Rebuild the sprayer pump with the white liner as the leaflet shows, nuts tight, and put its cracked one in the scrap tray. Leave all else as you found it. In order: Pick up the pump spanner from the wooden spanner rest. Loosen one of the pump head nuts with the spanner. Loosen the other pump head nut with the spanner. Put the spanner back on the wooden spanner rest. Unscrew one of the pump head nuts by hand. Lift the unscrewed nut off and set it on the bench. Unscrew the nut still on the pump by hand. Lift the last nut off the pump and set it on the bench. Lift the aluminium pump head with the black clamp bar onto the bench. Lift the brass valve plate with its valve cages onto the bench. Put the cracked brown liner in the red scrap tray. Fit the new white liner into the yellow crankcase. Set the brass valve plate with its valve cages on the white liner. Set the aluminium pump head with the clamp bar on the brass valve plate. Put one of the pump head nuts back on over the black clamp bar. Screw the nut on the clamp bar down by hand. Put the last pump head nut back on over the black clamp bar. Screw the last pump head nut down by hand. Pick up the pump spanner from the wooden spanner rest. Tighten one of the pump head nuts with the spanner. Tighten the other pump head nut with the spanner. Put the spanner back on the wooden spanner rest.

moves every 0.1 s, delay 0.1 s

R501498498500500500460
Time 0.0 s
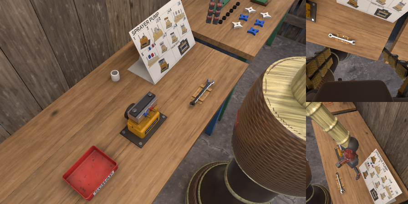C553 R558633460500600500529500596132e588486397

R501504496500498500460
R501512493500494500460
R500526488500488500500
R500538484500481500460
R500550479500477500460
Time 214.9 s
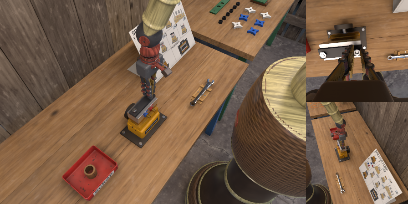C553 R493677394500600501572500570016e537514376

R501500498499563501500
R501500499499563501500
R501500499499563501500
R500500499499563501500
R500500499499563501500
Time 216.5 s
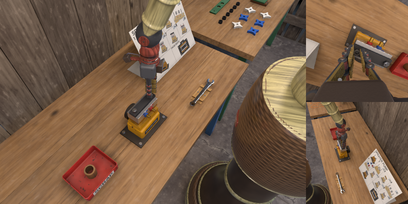C553 R493677394500600501483501401016e537514376

hold
hold
R502498499
hold
hold
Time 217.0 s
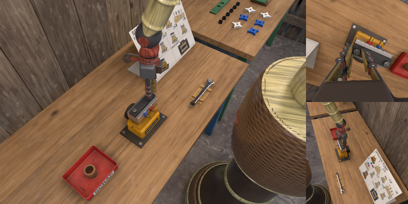C553 R493678394500600501483500401025e537514376

hold
hold
hold
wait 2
R502499501
hold
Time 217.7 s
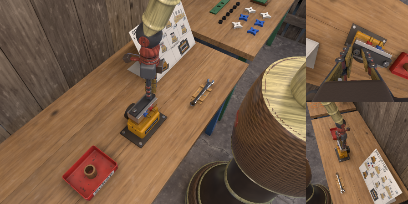C553 R493678394500600501483500401025e537514376

hold
hold
R501497500500476500500
R501496499500452500500
R501497499500438500500
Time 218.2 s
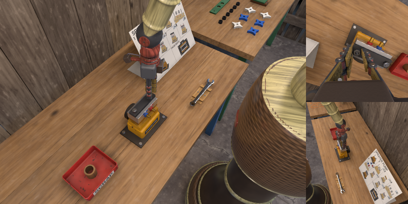C553 R493678394500600500493500400025e537514376

R502498499500437500500
R502499500501437500500
R501498501501437500500
R501498500501437499500
R501498500500437499500
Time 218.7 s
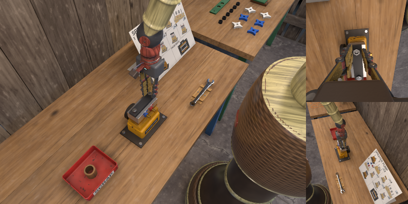C553 R493677394499600500585501447025e537514376

R501499500500437500500
R501499501500437500500
R501498500501437500500
R501498500501437500500
R501498500500437500500
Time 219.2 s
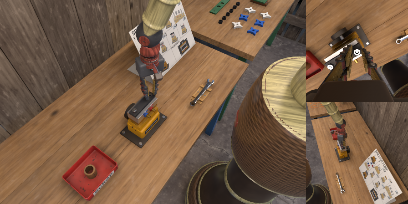C553 R493677394500600501581500559025e537514376

R502499500500437499500
R501499500500437500500
R501499500501437500500
R501498501501437500500
R502498500501437500500
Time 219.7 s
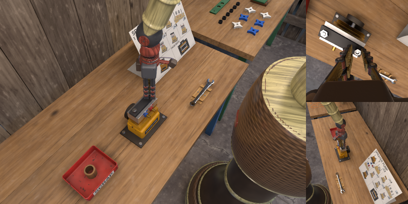C553 R493677394500600500496500600025e537514376

R501498500500437500500
R501499500500437500500
R501499501501437500500
R502499500501437500500
R501498500501437500500
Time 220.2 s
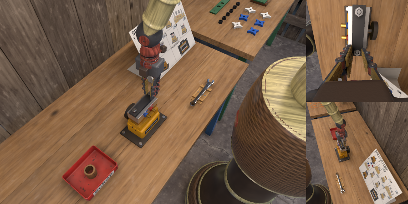C553 R493677394500600500410499543025e537514376

R501498500500441500487
R501498500500460500500
R501498500500482500500
hold
hold
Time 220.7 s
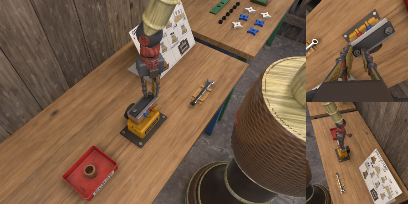C553 R493677394500600500406500466022e537514376

hold
R501499500500504500500
R501499500500524500494
R501499500500547500500
R501499500500560500500
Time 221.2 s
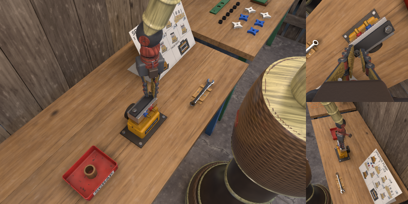C553 R493677394500600500403500476016e537514376

R501499500499562500500
R502499500499563501500
R502499500499563501500
R502499500500563500500
R502499500499563500500
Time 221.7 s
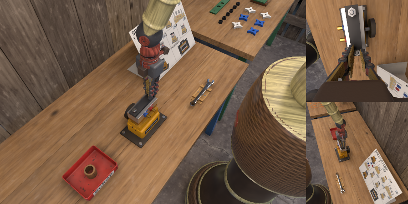C553 R493677394499600500432499573016e537514376

R502499500499563500500
R502499499499563500500
R502499499499563500500
R502499499499563500500
R502499499499563500500
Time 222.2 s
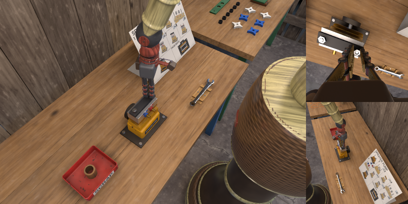C553 R493677394500600501533499594016e537514376

R502499499499563500500
R502499498499563501500
R502499498499563501500
R502499498499563501500
R501499498499563500500
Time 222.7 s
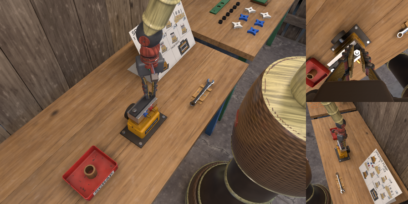C553 R493677394500600501599500515016e537514376

R501499498499563500500
R501499498499563500500
R501499498499563501500
R501499498500563501500
R501499499500563501500
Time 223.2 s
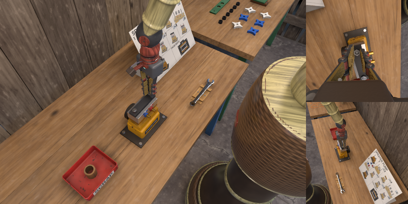C553 R493677394500600500559500419016e537514376

R500499499499559500510
R500499499499539500509
R500499499500518500500
hold
hold
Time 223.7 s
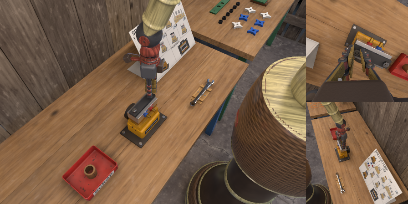C553 R493677394500600501483501401016e537514376

hold
hold
hold
hold
R501498500
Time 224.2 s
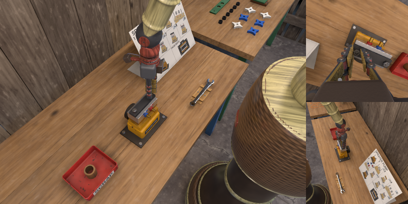C553 R493678394500600501483501401025e537514376

hold
hold
hold
R502498500500476500500
R502499500500452500500
R502499501500438500500
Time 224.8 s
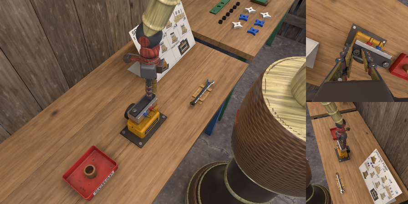C553 R493677394500600501493501400025e537514376

R501499501500437500500
R501498500500436500500
R501498500500437500500
R501498500501437500500
R501498500501437500500
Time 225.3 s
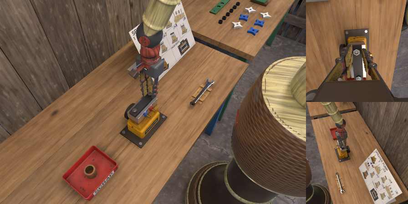C553 R493678394500600500585500447025e537514376

R501498500500436500500
R501499500500437499500
R501499501500437500500
R502499500501437500500
R502498500501437500500
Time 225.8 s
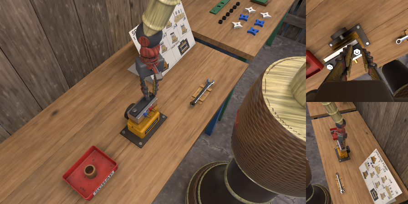C553 R493678394500600500586500551025e537514376

R502498500501437500500
R501498500500436500500
R501499500500436500500
R500499501501437500500
R501498501501437500500
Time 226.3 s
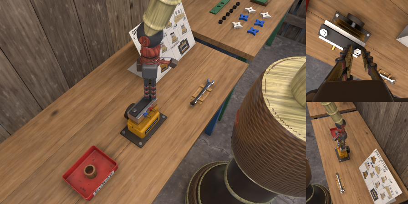C553 R493677394499600500494500600025e537514376

R501498500501437499500
R502498500501437499500
R501499500500437500500
R501499500500437500500
R501499500500437500500
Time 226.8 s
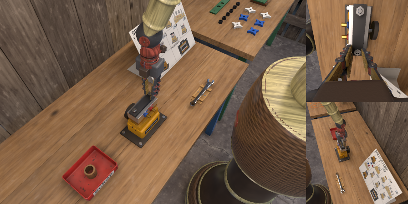C553 R493677394500600500409500541025e537514376

R501498500501440500487
R501498500500460500500
R501498500500482500500
R501499500500496500500
hold
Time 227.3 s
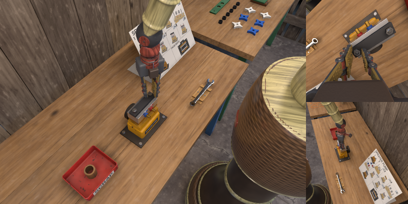C553 R493677394500600500407500464024e537514376

hold
R502498500500504500500
R502498500500524500500
R502498500500547501493
R502498500499560501504
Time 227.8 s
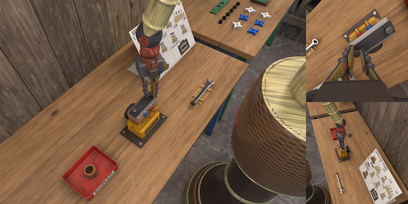C553 R493678394500600500403500474016e537514376

R502498500499563500500
R502498500499563500500
R502498500500563500500
R502498500499563500500
R503498500499564500500
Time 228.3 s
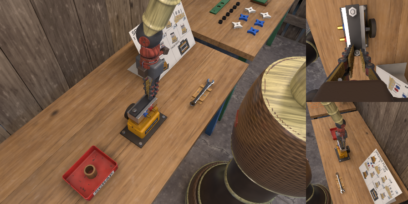C553 R493678394499600501430499572016e537514376

R503499500499564500500
R503499500499563500500
R503499499499563500500
R503499499499563500500
R503499499499563500500
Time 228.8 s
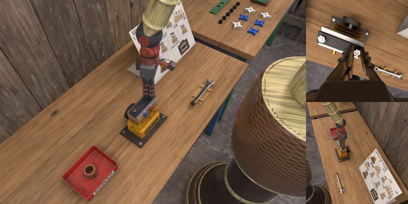C553 R493678394499600501532500595016e537514376

R503499499499563500500
R503499499499564500500
R502499499499564500500
R502499499499563501500
R502499499499563501500
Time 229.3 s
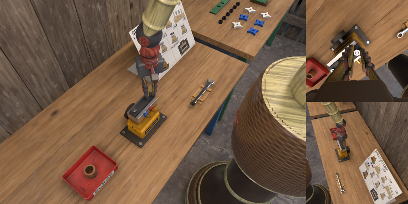C553 R493678394500600501599500515016e537514376

R502499499499563501500
R502499499499563500500
R501499499499563500500
R501499499499564500500
R501499499500564500500
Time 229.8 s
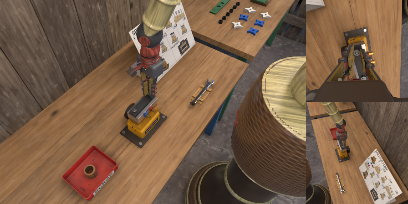C553 R493678394500600500560500420016e537514377

R501498499500560500510
R501498499500540500509
R501498499499518501500
hold
hold
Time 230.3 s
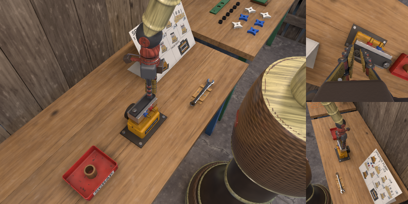C553 R493678394500600500484500401019e537514376

hold
R501499501
hold
hold
hold
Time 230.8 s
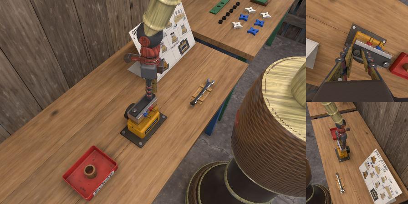C553 R493678394499600500484500401025e537514377

R501498500501476500500
R501498500501451499500
R501498500501437499500
R501498500500437500500
R501499500500437500500
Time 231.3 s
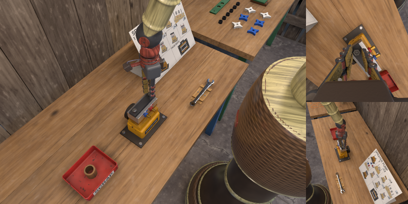C553 R493678394500600501546501411025e537514376

R501499500500437500500
R501499500500436500500
R501498500500436500500
R502498500501436500500
R502498500501436500500
